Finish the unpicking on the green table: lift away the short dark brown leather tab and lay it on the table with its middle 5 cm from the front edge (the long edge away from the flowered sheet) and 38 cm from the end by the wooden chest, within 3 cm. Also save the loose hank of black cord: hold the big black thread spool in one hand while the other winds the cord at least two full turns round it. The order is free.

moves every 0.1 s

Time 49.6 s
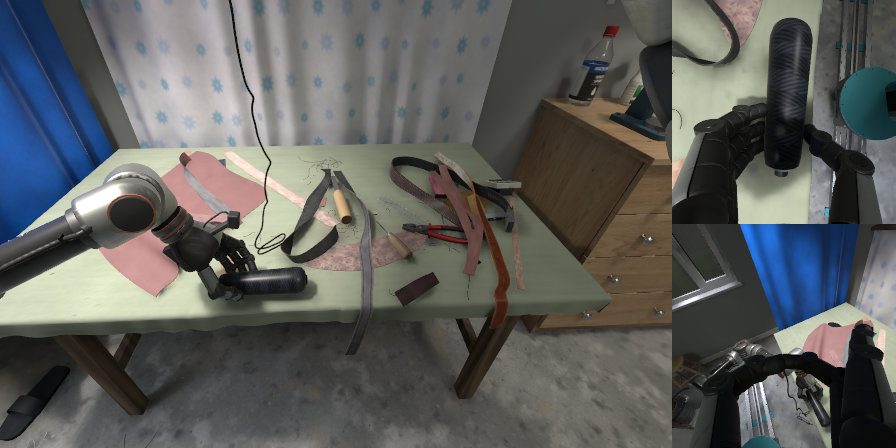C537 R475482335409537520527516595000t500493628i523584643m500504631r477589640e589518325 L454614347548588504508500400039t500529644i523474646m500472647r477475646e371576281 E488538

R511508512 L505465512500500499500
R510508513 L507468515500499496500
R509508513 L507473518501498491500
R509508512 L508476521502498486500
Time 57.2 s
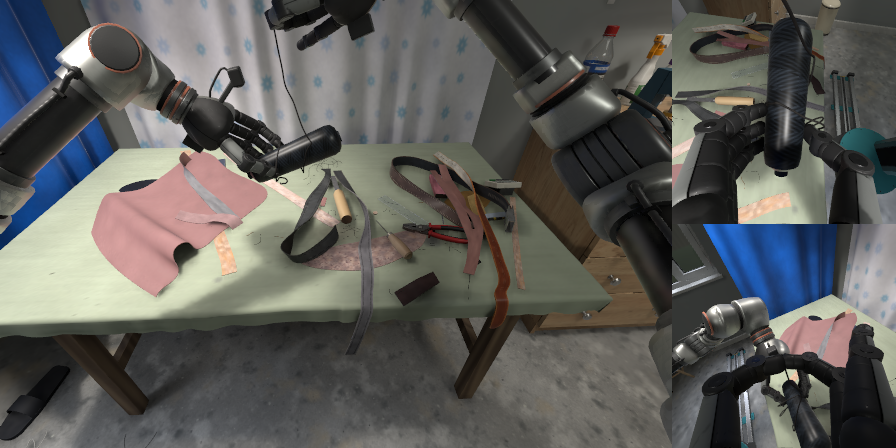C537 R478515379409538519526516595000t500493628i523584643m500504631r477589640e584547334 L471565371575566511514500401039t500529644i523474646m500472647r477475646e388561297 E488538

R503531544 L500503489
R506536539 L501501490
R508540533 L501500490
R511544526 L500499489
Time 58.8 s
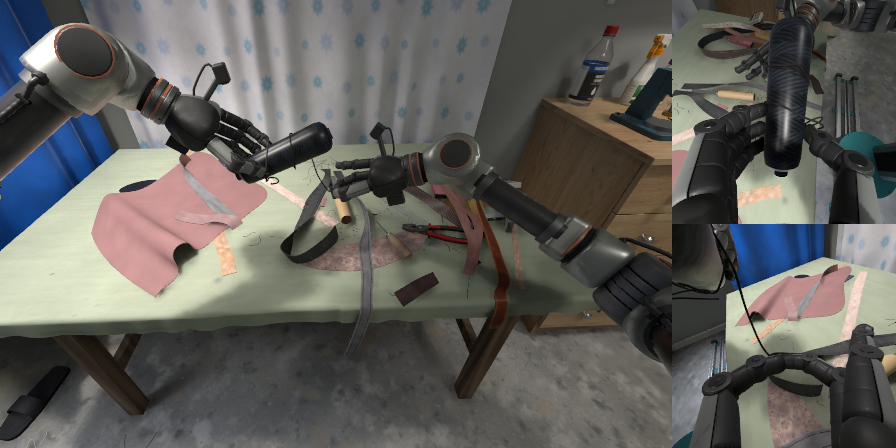C537 R498584378410537521528515595000t500493628i523584643m500504631r477589640e612590317 L467562368573566517523500403039t500529644i523474646m500472647r477475646e381560292 E488538

R500502491
L499500501
hold
hold
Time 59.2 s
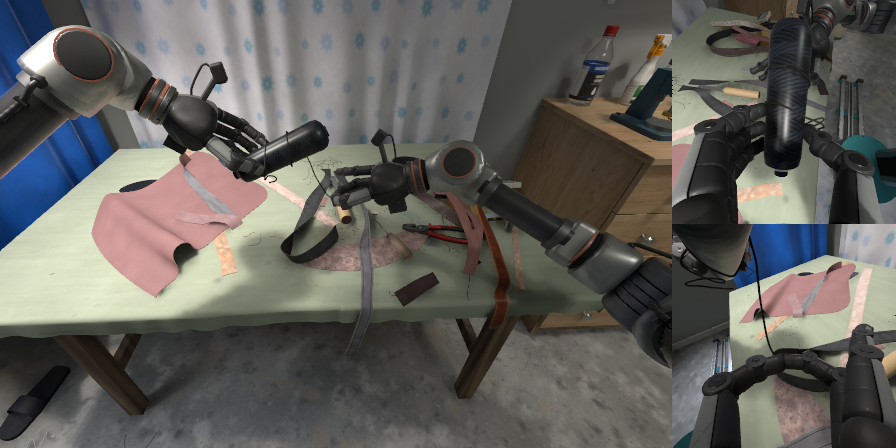C537 R499585376409537520527516595000t500493628i523584643m500504631r477589640e613590316 L466562368573566519526500403039t500529644i523474646m500472647r477475646e381560292 E488538

hold
hold
hold
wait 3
R485504513500502498500 L486506512500492500500
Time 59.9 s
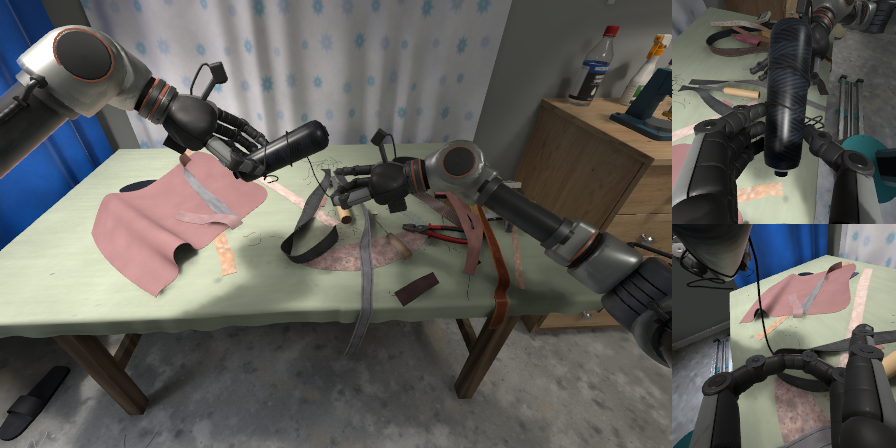C537 R498585377410538520528516595000t500493628i523584643m500504631r477589640e613590316 L465563369572566521527500404039t500529644i523474646m500472647r477475646e381560292 E488538

R471507526501504496500 L472512524500485500500
R466509530501505495500 L467514527500482500500
R468508529501506495500 L470514525499482501500
R472507527502506496500 L474513522499482502500
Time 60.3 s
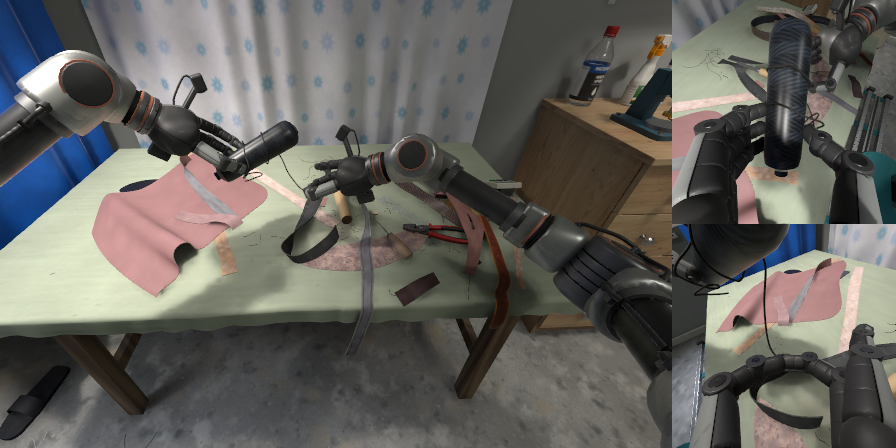C537 R484589389414543527535512593000t500493628i523584643m500504631r477589640e599588325 L452569381563568538552499414039t500529644i523474646m500472647r477475646e377562289 E488538

R475508526502506496500 L476514520500482502500
R476508525501506495500 L478515518499482502500
R478507523501506495500 L481515516499482502500
R481507520501507495500 L485516512499482502500e497502498
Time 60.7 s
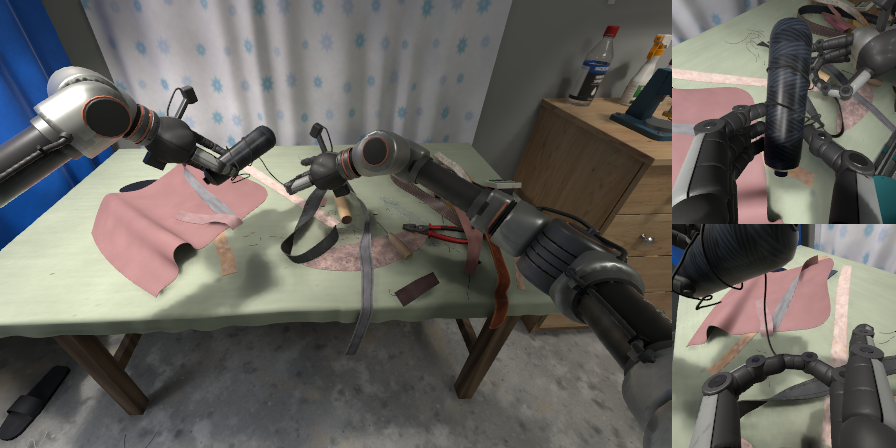C537 R473592400420549534544508590000t500493628i523584643m500504631r477589640e586584331 L442576389548570552573500432039t500529644i523474646m500472647r477475646e376564288 E488538

R483508519501507495500e479487509 L487516509499482501500e498502496
R484507518501506496500e478487508 L489515508498483501500
R484507517501506496500 L490515506498483502500
R484509516501507496500 L492515505498482502500
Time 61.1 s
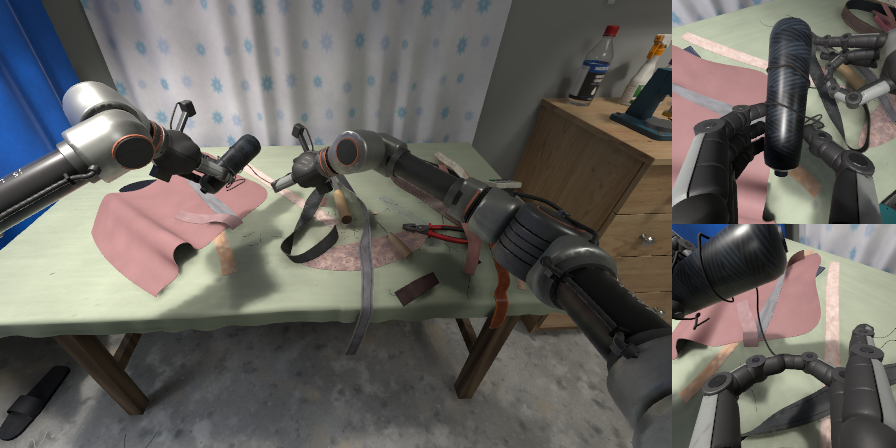C537 R466596408427553542552505585000t500493628i523584643m500504631r477589640e576579334 L436583392531573560589500454039t500529644i523474646m500472647r477475646e375565287 E488538

R485509516501507496500 L493515505497482501500
R486509516501506496500 L494517505496483501500
R487510515500506496500 L496520505496483502500
R491511514499507496500 L501525506496484502500
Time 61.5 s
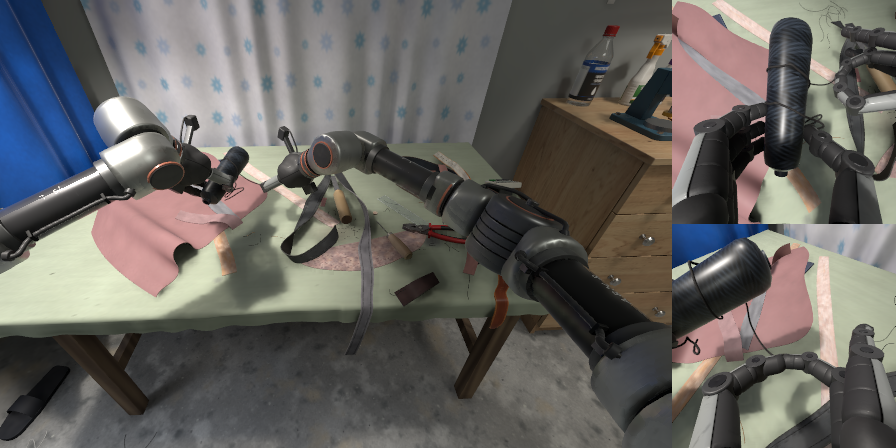C537 R460601415434557549560501580000t500493628i523584643m500504631r477589640e565576336 L434592395513578562598500479039t500529644i523474646m500472647r477475646e379568290 E488538

R498511514499508496500 L508531507495485501500e519509512
R510510511499506497500 L518532507496488501500e523510514
R519509508499504497500 L527530506497492501500e527510516
R522507506499503498500 L531526504497494500500
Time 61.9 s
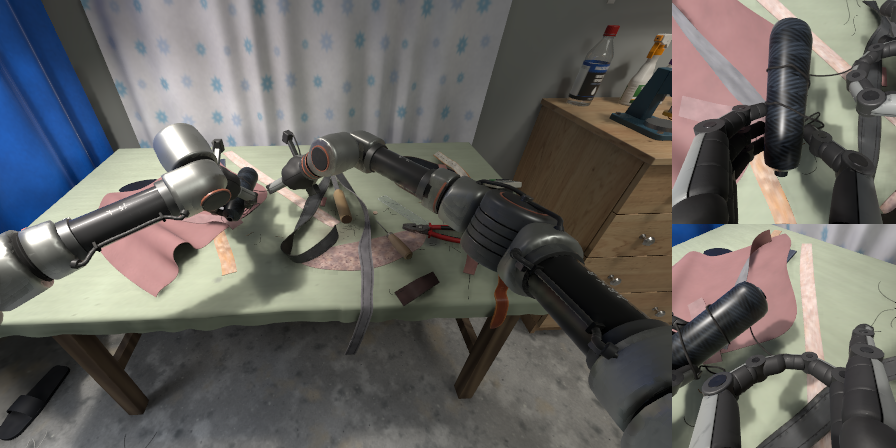C537 R465605420441561553567499575000t500493628i523584643m500504631r477589640e562574336 L442606398502582558600500496039t500529644i523474646m500472647r477475646e389573296 E488538

R520505506 L529521503497495500500
R518505504 L526517503497497500500
R518504504 L525513502497498500500
R517503503 L523510501497499500500
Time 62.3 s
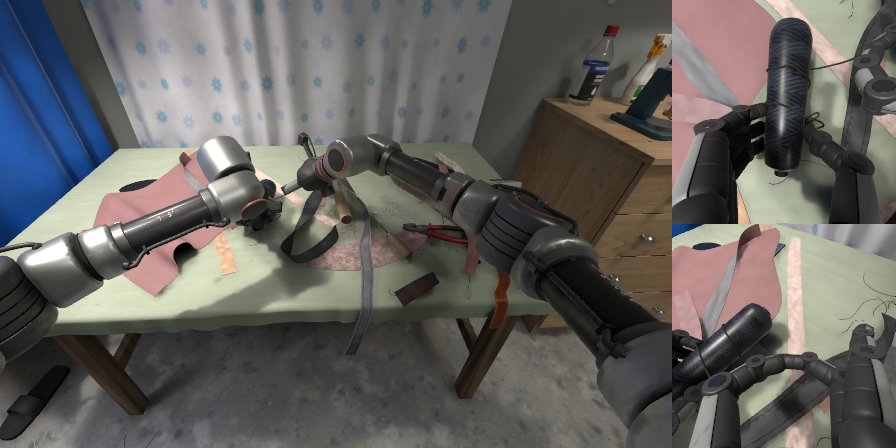C537 R474607422442561553567499574000t500493628i523584643m500504631r477589640e568576335 L454613399500585553600500501039t500529644i523474646m500472647r477475646e400576301 E488538

R515503501 L519507501497500500500
R508502500 L511503500
hold
hold
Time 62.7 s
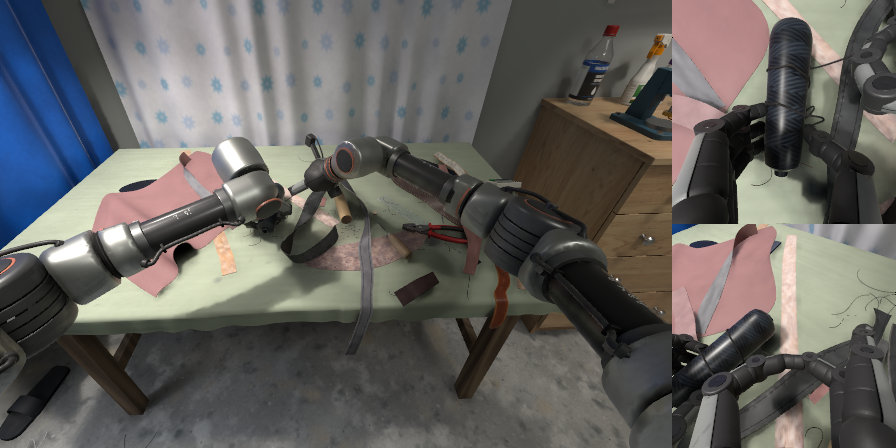C537 R477608422442561553567499574000t500493628i523584643m500504631r477589640e572577335 L458615399500586551600500500039t500529644i523474646m500472647r477475646e405576303 E488538

hold
hold
hold
hold
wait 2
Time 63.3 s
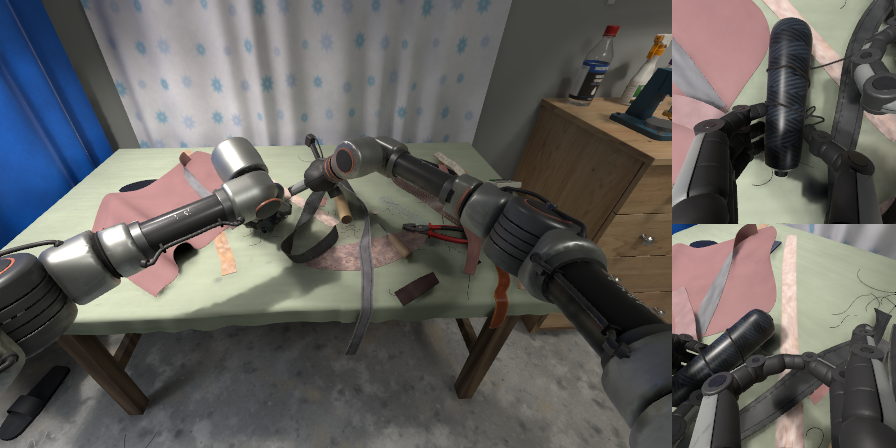C537 R477608422442561553567499574000t500493628i523584643m500504631r477589640e572577335 L458615399500586551600500500039t500529644i523474646m500472647r477475646e405576303 E488538

R500501500 L500500501497500500500
R500502500 L500500501495500500500
R500503500 Le505493503
R500504500 L501500500499500500500t500470488
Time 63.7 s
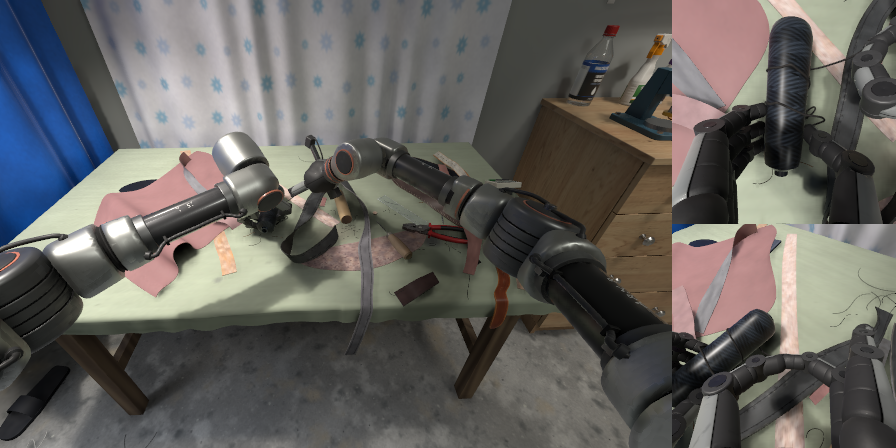C537 R477609422442561553567499574000t500493628i523584643m500504631r477589640e571577335 L458615399500588547600500500039t500529644i523474646m500472647r477475646e407575304 E488538

Rt500509492i500508495m500481484r500503497 Lt500479493i500510497m500510497r500509497
R500502500t500497498i500514490m500499495r500506495 Lt500498500i500496500m500497500r500495500
Rt500488502i500512491m500513499r500513490 Lt500512501i500487500m500488500r500485500
R500501500t500486503i500513490m500516500r500512491 Lt500515501i500486500m500487500r500484500
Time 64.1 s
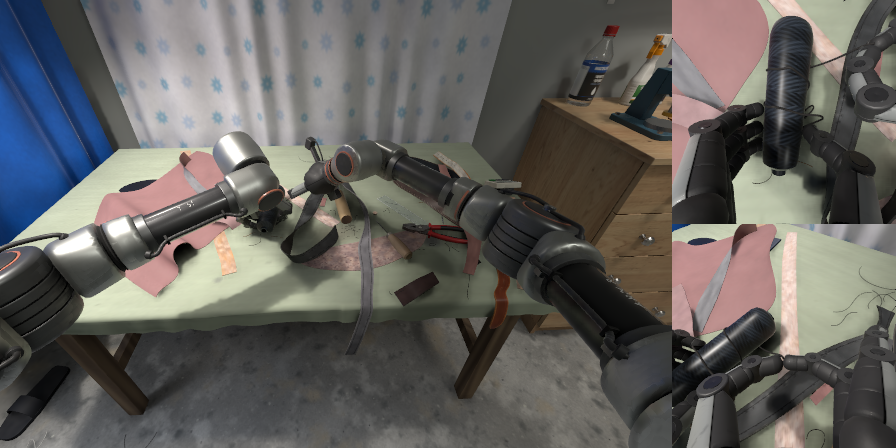C537 R477610422442561553567499574005t500487628i523594637m500510629r477598633e571578335 L458615399500588547600500500050t500533645i523466647m500465647r477467647e407575304 E488538

R500501500t500490502i500510491m500512502 Lt500515501i500489500m500488500
R501499499t500499500i500509492m500502501 Lt500507500i500495500m500495500r500495500
R505490495t500496500i500504496m500503501 Lt500502500i500499500m500499500
R510479492t500491501i500504496m500508500 L500498499m500501500
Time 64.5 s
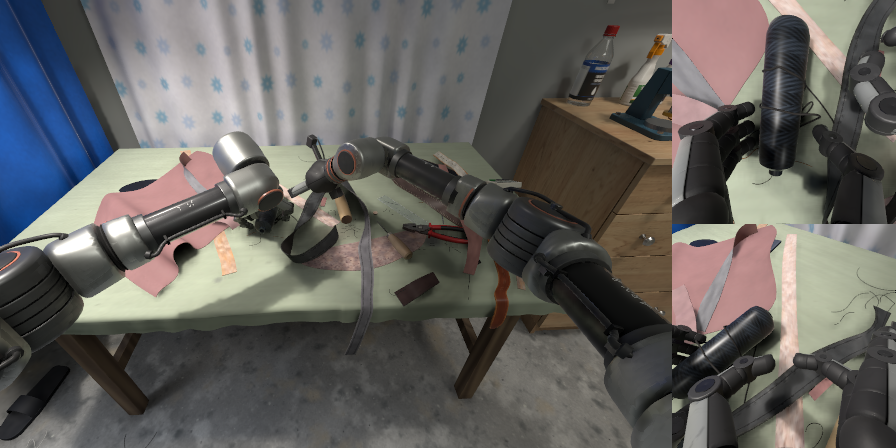C537 R478607421442561553567499574020t500481629i523599633m500518631r477602630e573577335 L458615399500588547600500500067t500543645i523459647m500458647r477459647e407575304 E488538

R512474490t500489501m500511500 L500487496
R512474489i500504496 L500476492t500503500i500497500m500498500r500497500
R513475487t500495499m500504500 L498471488t500509500i500491500m500492500r500491500e489483499
R516477484t500500499m500499500 L494471485501500500500t500513500i500487500m500488500r500488500e484485497
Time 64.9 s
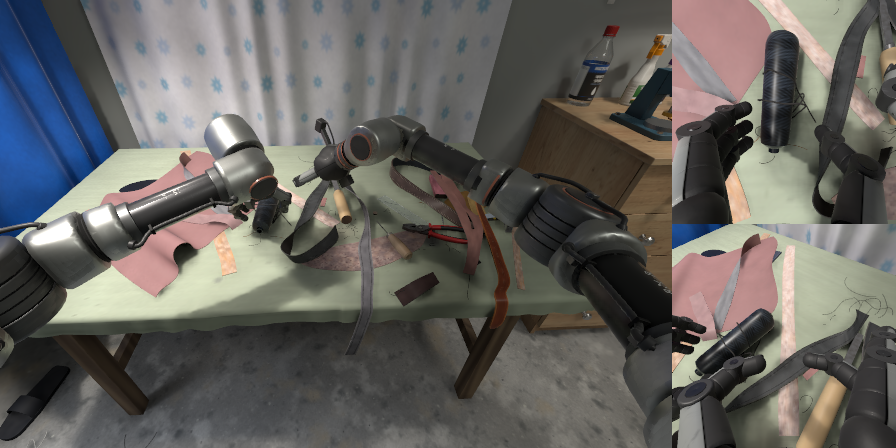C537 R484595415442561554567499574038t500472629i523598633m500527631r477602630e582572334 L457604395500588548600500501076t500548645i523454647m500454647r477453647e404571303 E488538

R519477481t500495501m500504500 L490471479505499500500r500490500e475494491
R522478478t500491505i500504496m500509506 L486472474510498501500e467497486
R526479474t500488511m500513513 L482472471512498501500
R529480471t500484515m500512513 L480472468512498500500
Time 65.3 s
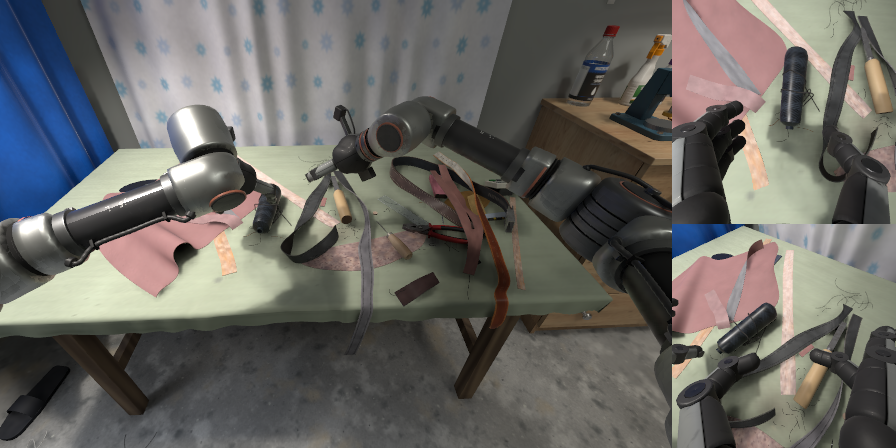C537 R495586405442561554567499574059t500462636i523598633m500539640r477602630e596567331 L451591384498579561600501503091t500555645i523446647m500447647r477446647e390569297 E488538

R530480470t500487511m500512509 L480472467512498500500
R529480471i500506494m500507504 L481475469511498500500
R529480471 L488485482506498500500
R528482473i500504496 L496496495
